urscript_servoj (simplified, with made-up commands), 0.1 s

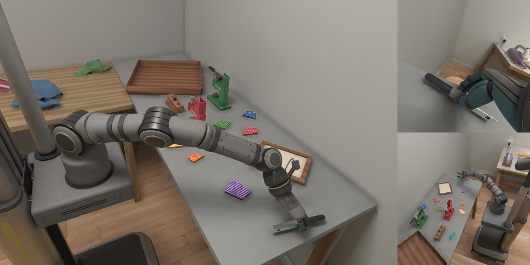R joints 43 69 25 51 108 -46 -66, 585 -406 829, 37 -7 -93, -18 -98 0, 9, tips 13 28 105, 20 50 105, 6 49 106. Torso joints 515. Base. Camera 106 -688 1473, 36 73 -58, 90 -43 3
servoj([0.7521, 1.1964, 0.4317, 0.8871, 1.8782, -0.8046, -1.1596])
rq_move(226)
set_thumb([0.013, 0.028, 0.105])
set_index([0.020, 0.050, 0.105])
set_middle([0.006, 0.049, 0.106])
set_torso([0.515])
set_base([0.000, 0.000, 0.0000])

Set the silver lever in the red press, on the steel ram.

servoj([0.7885, 0.9961, 0.4589, 1.1469, 1.8632, -0.7592, -1.1379])
rq_move(255)
set_thumb([0.014, 0.043, 0.100])
set_index([0.019, 0.044, 0.103])
set_middle([0.005, 0.040, 0.102])
set_base([0.000, 0.000, -0.0001])
